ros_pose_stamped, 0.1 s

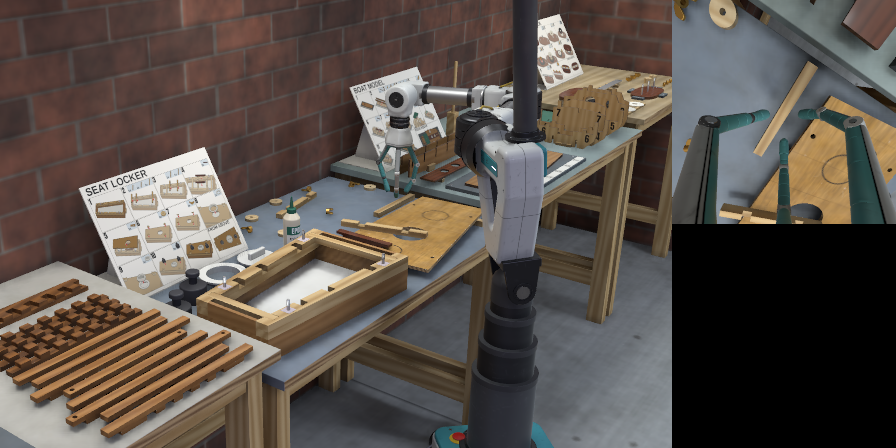R 134 -692 58, 0 0 -100, -72 70 0, 51, tips 0 -32 200, 27 16 200, -28 16 200. Base. Camera 700 1793 971, -14 -92 -37, -99 15 1
pose: {position: {x: 0.1336, y: -0.6919, z: 0.0579}, orientation: {x: -0.390, y: 0.921, z: -0.001, w: 0.001}}
gripper: {position: 0.0505}
thumb: {thumb_x: 0.0000, thumb_y: -0.0317, thumb_z: 0.1999}
index: {index_x: 0.0274, index_y: 0.0156, index_z: 0.1996}
middle: {middle_x: -0.0275, middle_y: 0.0158, middle_z: 0.1997}
base: {forward: 0.0000, left: 0.0000, turn_left: 0.000}

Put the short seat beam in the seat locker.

pose: {position: {x: 0.1342, y: -0.6912, z: 0.0534}, orientation: {x: -0.385, y: 0.923, z: 0.000, w: 0.001}}
thumb: {thumb_x: 0.0000, thumb_y: -0.0318, thumb_z: 0.1999}
index: {index_x: 0.0276, index_y: 0.0156, index_z: 0.1996}
middle: {middle_x: -0.0269, middle_y: 0.0160, middle_z: 0.1997}
base: {forward: 0.0001, left: 0.0001, turn_left: 0.000}
